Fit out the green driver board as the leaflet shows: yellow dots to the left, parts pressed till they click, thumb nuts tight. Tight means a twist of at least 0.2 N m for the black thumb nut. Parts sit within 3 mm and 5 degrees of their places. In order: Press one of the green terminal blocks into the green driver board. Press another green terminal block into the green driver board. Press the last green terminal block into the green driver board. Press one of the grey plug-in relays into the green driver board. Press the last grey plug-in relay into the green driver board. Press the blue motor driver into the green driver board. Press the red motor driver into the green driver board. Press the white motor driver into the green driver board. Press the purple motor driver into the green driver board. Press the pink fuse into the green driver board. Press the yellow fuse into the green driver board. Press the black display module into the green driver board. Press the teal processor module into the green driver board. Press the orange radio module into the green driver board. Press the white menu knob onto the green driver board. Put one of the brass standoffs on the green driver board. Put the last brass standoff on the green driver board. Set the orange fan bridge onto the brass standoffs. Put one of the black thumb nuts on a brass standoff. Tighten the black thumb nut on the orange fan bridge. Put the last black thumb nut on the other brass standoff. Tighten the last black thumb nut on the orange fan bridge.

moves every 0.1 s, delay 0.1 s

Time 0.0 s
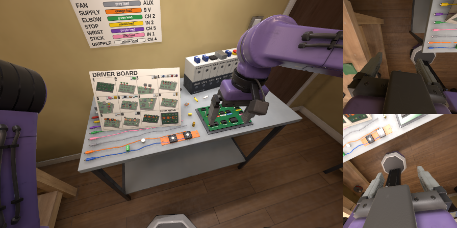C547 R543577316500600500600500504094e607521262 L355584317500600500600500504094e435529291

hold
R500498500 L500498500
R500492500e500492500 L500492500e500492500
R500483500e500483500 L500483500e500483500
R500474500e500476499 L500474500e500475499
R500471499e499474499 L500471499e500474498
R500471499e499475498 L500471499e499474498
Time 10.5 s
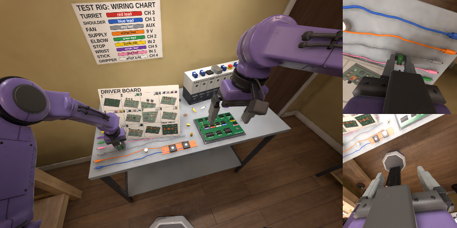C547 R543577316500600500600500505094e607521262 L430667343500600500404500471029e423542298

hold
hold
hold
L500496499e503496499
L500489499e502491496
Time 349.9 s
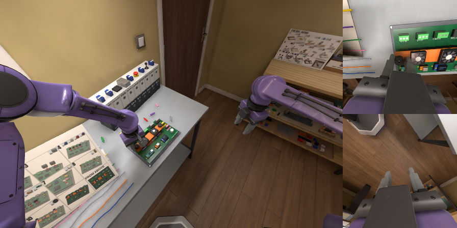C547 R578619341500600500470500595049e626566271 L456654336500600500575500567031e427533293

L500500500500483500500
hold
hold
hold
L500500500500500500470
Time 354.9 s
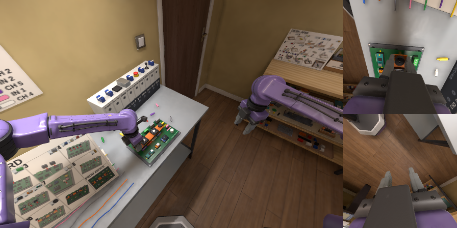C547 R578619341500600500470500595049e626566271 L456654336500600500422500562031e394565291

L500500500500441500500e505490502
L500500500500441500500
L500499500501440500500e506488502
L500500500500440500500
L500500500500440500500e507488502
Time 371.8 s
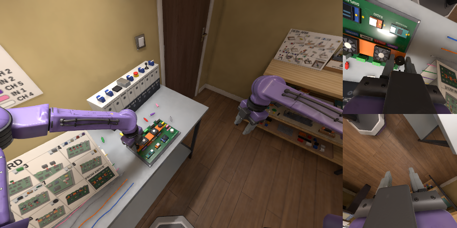C547 R578619341500600500470500595049e626566271 L456655336500600500460500409030e399555292

L500500500500440500500
L500500500500440500500e512486502
L500500500500441500500
L500500500500441500500
L500499500500441500500e516483501
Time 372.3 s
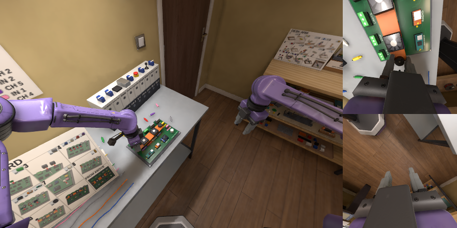C547 R578619341500600500470500595049e626566271 L456655336500600500552500415030e405549293

L500499499500440500500
L500500499500440500500e518484501
L500500500500440500500
L500500500500441500500
L500499500500441500500e523485499
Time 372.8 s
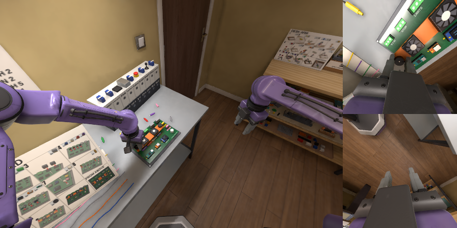C547 R578619341500600500470500595049e626566271 L456655336500600500600500495030e414541294

L500499500501441500500
L500500500500440500500
L499500500500447500500e522489499
L499500500500460500500
L500500500501476500500
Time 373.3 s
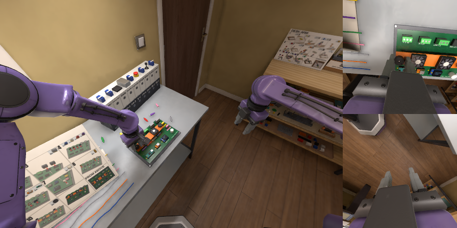C547 R578619341500600500470500595049e626566271 L456654336499600500565500576030e425534294

L500500500501489500500
hold
hold
hold
L500500500500500500470
hold
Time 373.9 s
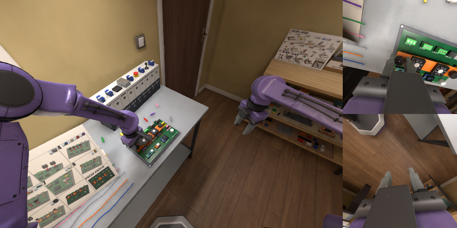C547 R578619341500600500470500595049e626566271 L456655336499600501552500585030e428533293

hold
hold
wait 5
L500500500500513499500
L500500500500527499500
L500500500500544499500e478509501
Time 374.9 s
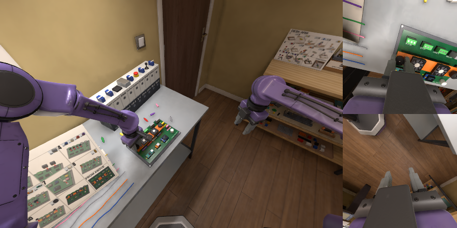C547 R578619341500600500470500595049e626566271 L456655336499600500555500583025e428533294

L501500500500554500500
L501500500500561500500e470516501
L501500500500563500500
L501500500500563500500
L501500500499563500500e474519500
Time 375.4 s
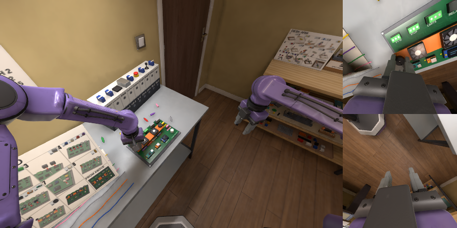C547 R578619341500600500470500595049e626566271 L456655336499600500599501513025e417538294

L501500500499563500500
L501500500499563500500
L501500500500563500500e480520498
L501500500500563499500
L501499500500563499500
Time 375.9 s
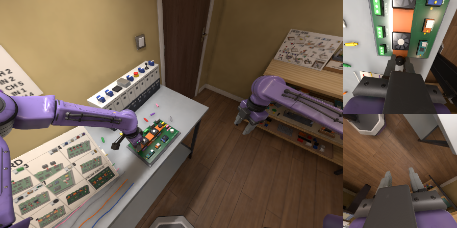C547 R578619341500600500470500595049e626566271 L456655336499600500563501422025e407547294

L501499500500563500500e485518498
L501499500500563500500
L501499500499563500500
L501499500499564500500e490516498
L501499500500564500500
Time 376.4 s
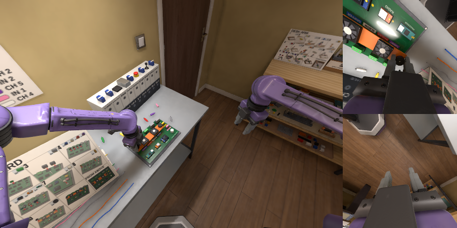C547 R578619341500600500470500595049e626566271 L456655336499600500466500406025e400555293

L501499500500563500500
L501499500500563500500e492515498
L501499500499563500500
L501499500499564500500
L501499500500564500500e493513497
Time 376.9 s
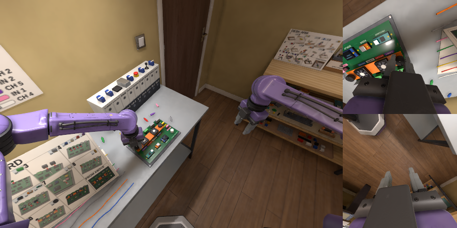C547 R578619341500600500470500595049e626566271 L456655336500600500402500480025e396562291

L501499500500564500500
L501499500500564500500
L500499500500562500500e496512498
L500499499500551500500
L499500499500536500500
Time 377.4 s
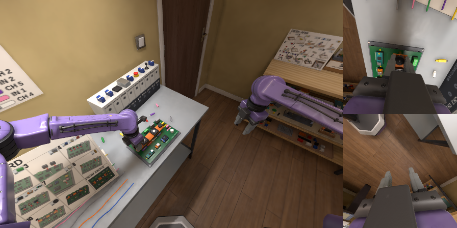C547 R578619341500600500470500595049e626566271 L456655336500600500431499572026e394567291

L500500500500520500500
L500500500
hold
hold
hold
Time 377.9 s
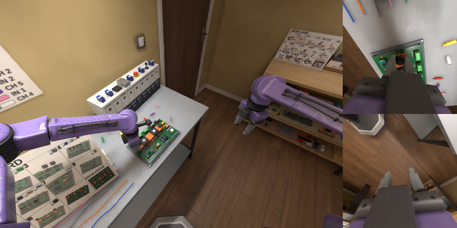C547 R578619341500600500470500595049e626566271 L456654336500600500458499591024e393568290

L500500500500501500500
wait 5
L500501500
hold
hold
L500501500500500500515
L500501500500500500506
hold
hold
L500497500
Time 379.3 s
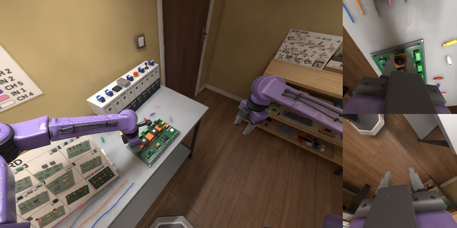C547 R578619341500600500470500595049e626566271 L456655336500600500458500591030e393568290

L500491499
L501481496
L504470489
L507461482500500500540e493481491
L509456475499500500540e492479489
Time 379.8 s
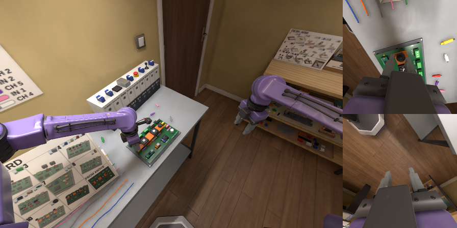C547 R578619341500600500470500595049e626566271 L456649334500600501458499591030e392565289

L511457471499500500540e493480489
L511460470499500500540
L509467474500500500540
L507477482499500501531
L504487489
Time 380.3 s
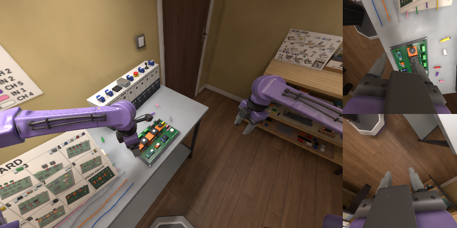C547 R578619341500600500470500595049e626566271 L461630322500600501458499591070e388556284

hold
hold
hold
hold
hold
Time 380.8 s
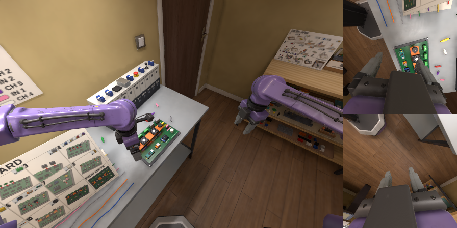C547 R578619341500600500470500595049e626566271 L462626320499600500458500591094e389553283

hold
hold
hold
hold
hold
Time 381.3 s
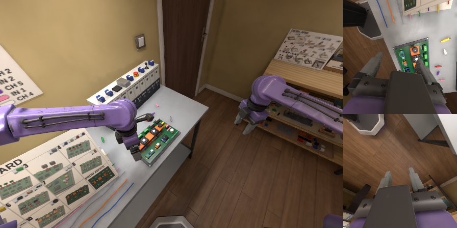C547 R578619341500600500470500595049e626566271 L462626320499600500458500591094e389553283

hold
hold
hold
hold
hold
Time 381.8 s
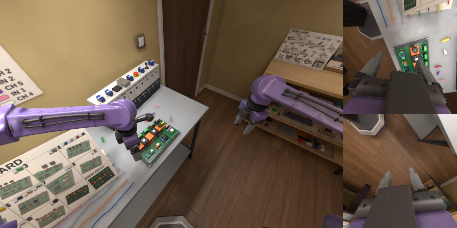C547 R578619341500600500470500595049e626566271 L462626320499600500458500591094e389553283

done
